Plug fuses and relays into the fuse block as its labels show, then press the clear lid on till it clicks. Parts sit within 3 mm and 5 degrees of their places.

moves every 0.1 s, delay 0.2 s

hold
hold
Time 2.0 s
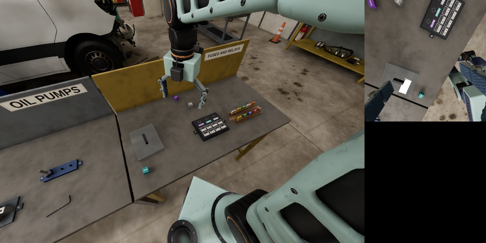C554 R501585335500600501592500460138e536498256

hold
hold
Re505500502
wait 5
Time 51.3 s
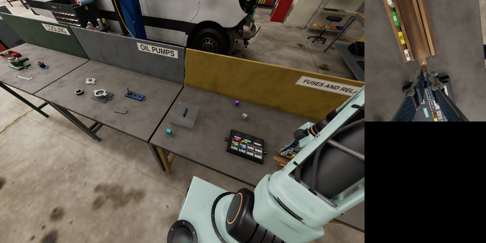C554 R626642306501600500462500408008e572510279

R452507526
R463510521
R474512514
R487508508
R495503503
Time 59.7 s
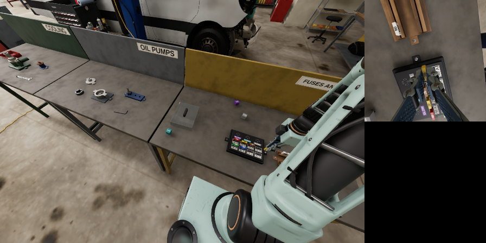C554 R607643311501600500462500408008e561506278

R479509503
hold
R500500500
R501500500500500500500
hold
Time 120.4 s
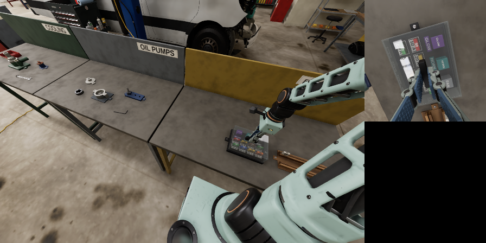C554 R595641324500600500539500592013e574507269

R500505499
R500507499
R500508500
R500511500
R500513499
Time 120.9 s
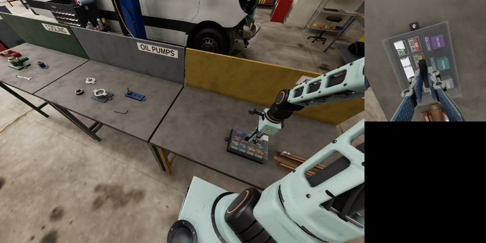C554 R595643324501600500539500592013e574507271

hold
hold
R500505499
R500498499
R500497499
hold
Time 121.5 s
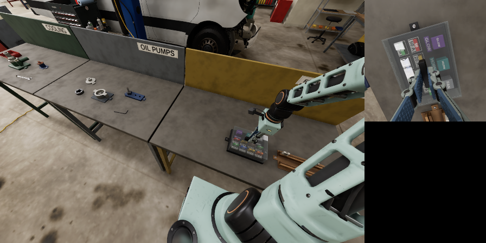C554 R595643324501600500539499592013e573507270

hold
R500499499500500500500
hold
hold
hold
R500499500
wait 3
R500500500500500500513
hold
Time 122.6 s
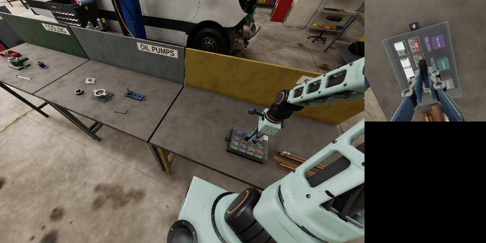C554 R595643324501600500539499592013e574507270

hold
hold
R500498500
R500490500500500501500
R500481499
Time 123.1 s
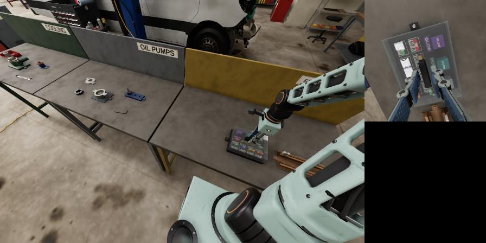C554 R595642324501600500539499592026e573507270

R500471499
R499463499
R498456497
R498454495
R497460495
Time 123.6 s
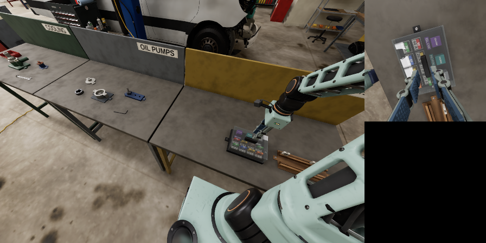C554 R594625323500600500539499592026e564501260

R497471496
R498486498
hold
hold
R500500500
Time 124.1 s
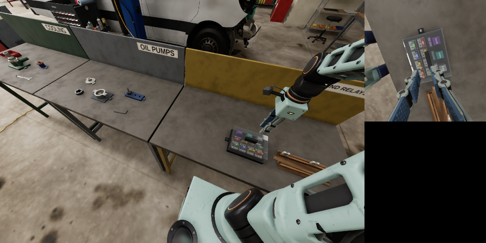C554 R593612321500600500539500592026e557498254

hold
hold
hold
hold
hold
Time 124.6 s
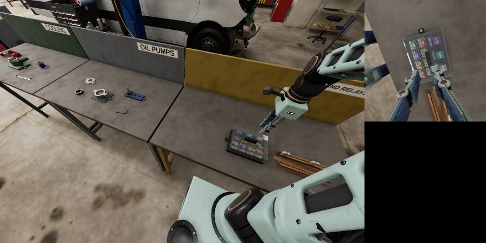C554 R593612321500600500539500592026e557498254

hold
hold
hold
hold
hold
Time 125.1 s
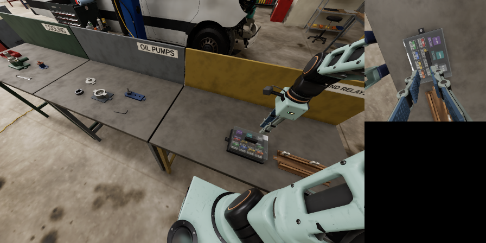C554 R593612321500600500539500592026e557498254

done
